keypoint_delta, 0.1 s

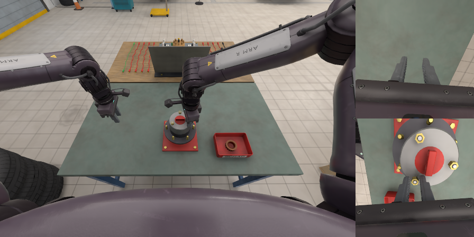R 51 504 328, 0 100 0, -20 0 98, 19. L -287 493 350, 0 100 0, 9 0 -100, 30. Base. Head 0 55. Camera 686, 0 82 57, 100 0 0

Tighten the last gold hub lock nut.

R499499500517501508483501492 L500500500 B500500500 E501500
